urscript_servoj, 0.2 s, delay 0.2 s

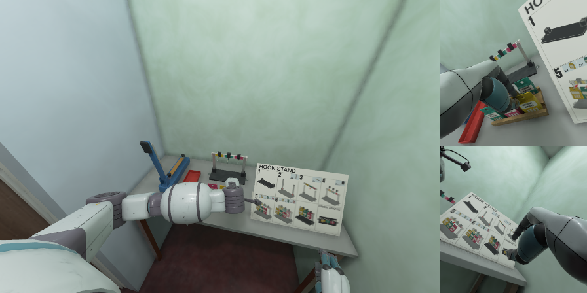R joints -23 19 -9 128 -90 -20 98, 470 -205 123, 86 -1 -51, 51 -1 86, 15, tips 21 33 153, 23 83 154, 8 54 93. L joints 49 44 -66 119 2 -93 86, 628 182 109, 23 12 -97, -88 -40 -26, 0, tips 21 -43 153, 24 -71 155, 8 -54 93. Torso joints 561. Base. Head 23 32. Camera 121 35 743, 78 33 -53, 39 -92 0
servoj([-0.4073, 0.3249, -0.1653, 2.2412, -1.5629, -0.3422, 1.7152]) # right
rq_move(222) # right
set_thumb([0.021, 0.033, 0.153]) # right
set_index([0.023, 0.083, 0.154]) # right
set_middle([0.008, 0.054, 0.093]) # right
servoj([0.8542, 0.7665, -1.1478, 2.0724, 0.0339, -1.6315, 1.5035]) # left
rq_move(255) # left
set_thumb([0.021, -0.043, 0.153]) # left
set_index([0.024, -0.071, 0.155]) # left
set_middle([0.008, -0.054, 0.093]) # left
set_torso([0.561])
set_base([0.000, 0.000, 0.0000])
set_head([0.4017, 0.5581])

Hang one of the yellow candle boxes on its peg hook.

servoj([-0.4073, 0.3252, -0.1653, 2.2408, -1.5635, -0.3422, 1.7161]) # right
set_index([0.022, 0.084, 0.154]) # right
set_middle([0.008, 0.054, 0.092]) # right
servoj([0.8518, 0.7656, -1.1485, 2.0700, 0.0314, -1.6285, 1.5050]) # left
set_thumb([0.021, -0.049, 0.153]) # left
set_index([0.025, -0.065, 0.155]) # left
set_base([0.000, 0.000, 0.0002])
